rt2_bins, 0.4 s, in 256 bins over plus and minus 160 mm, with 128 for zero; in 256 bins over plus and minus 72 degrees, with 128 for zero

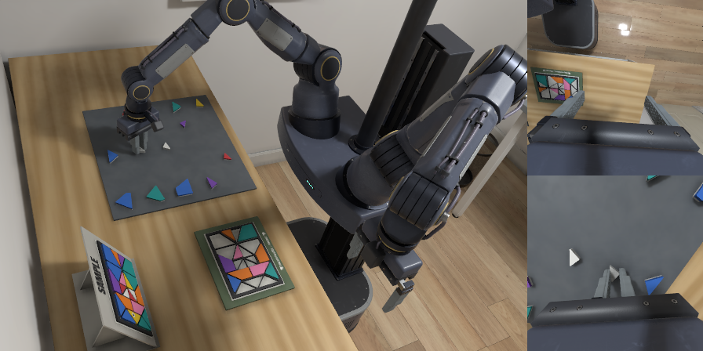R 575 -240 27, 0 0 -100, 91 41 0, 15. L 330 461 273, 0 0 -100, 0 100 0, 110. Base. Camera 825 749 1000, -40 -57 -71, -89 42 16

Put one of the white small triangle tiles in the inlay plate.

0 120 156 146 128 128 143 237 128 128 128 128 128 128 0 128 128 128
